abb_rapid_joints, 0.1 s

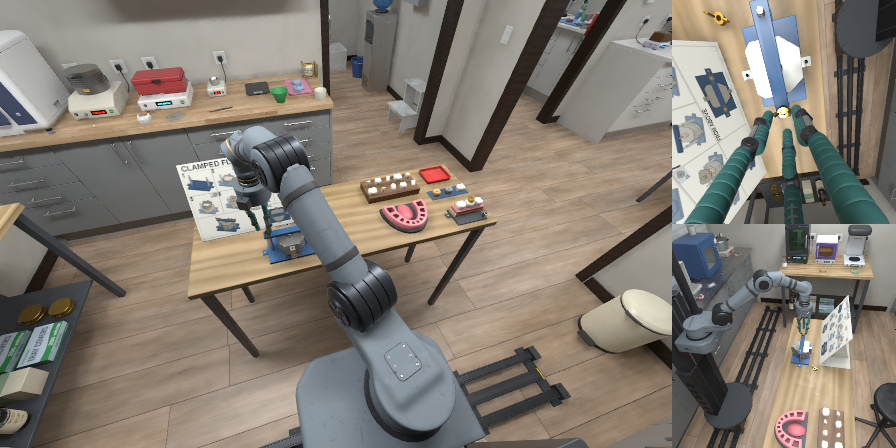R joints -15 -9 49 70 -20 72 -117, 635 219 153, 0 0 -100, -86 -51 0, 34. Torso joints 868. Base. Camera 14 146 820, 63 -18 -75, -28 -96 0
MoveAbsJ [-14.5,-8.6,48.6,70.0,-20.3,72.2,-117.2], vmax, fine, tool0;
g_MoveTo 34.3;
Set_torso [868.2];
Set_base [0.0,0.0,0.0];

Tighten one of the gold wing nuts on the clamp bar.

MoveAbsJ [-14.4,-8.8,49.1,71.0,-19.8,70.6,-117.1], vmax, fine, tool0;
g_MoveTo 46.7;
